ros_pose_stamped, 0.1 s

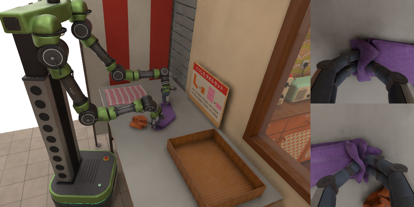R 573 -44 799, 7 6 -100, -68 -73 -9, 6, tips 0 -11 146, 12 11 147, -12 13 147. L 646 223 800, 3 -9 -100, 24 -97 9, 4, tips 0 11 146, 12 -11 147, -12 -10 147. Base. Camera 531 -1168 1713, 2 83 -55, 100 0 4
right_pose: {position: {x: 0.5731, y: -0.0435, z: 0.7995}, orientation: {x: -0.930, y: 0.365, z: -0.019, w: 0.042}}
right_gripper: {position: 0.0061}
right_thumb: {thumb_x: 0.0000, thumb_y: -0.0112, thumb_z: 0.1465}
right_index: {index_x: 0.0115, index_y: 0.0111, index_z: 0.1471}
right_middle: {middle_x: -0.0115, middle_y: 0.0129, middle_z: 0.1468}
left_pose: {position: {x: 0.6458, y: 0.2225, z: 0.8001}, orientation: {x: 0.991, y: 0.123, z: 0.007, w: 0.045}}
left_gripper: {position: 0.0044}
left_thumb: {thumb_x: 0.0000, thumb_y: 0.0109, thumb_z: 0.1464}
left_index: {index_x: 0.0115, index_y: -0.0112, index_z: 0.1470}
left_middle: {middle_x: -0.0115, middle_y: -0.0101, middle_z: 0.1471}
base: {forward: 0.0000, left: 0.0000, turn_left: 0.000}

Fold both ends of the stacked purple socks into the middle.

right_pose: {position: {x: 0.5748, y: -0.0409, z: 0.8074}, orientation: {x: -0.932, y: 0.359, z: -0.017, w: 0.040}}
right_gripper: {position: 0.0000}
right_thumb: {thumb_x: 0.0000, thumb_y: -0.0105, thumb_z: 0.1453}
right_index: {index_x: 0.0115, index_y: 0.0046, index_z: 0.1471}
right_middle: {middle_x: -0.0115, middle_y: 0.0074, middle_z: 0.1468}
left_pose: {position: {x: 0.6454, y: 0.2219, z: 0.7978}, orientation: {x: 0.991, y: 0.123, z: 0.006, w: 0.044}}
left_gripper: {position: 0.0000}
left_thumb: {thumb_x: 0.0000, thumb_y: 0.0091, thumb_z: 0.1460}
left_index: {index_x: 0.0115, index_y: -0.0052, index_z: 0.1465}
left_middle: {middle_x: -0.0115, middle_y: -0.0036, middle_z: 0.1467}
base: {forward: 0.0001, left: 0.0001, turn_left: 0.000}
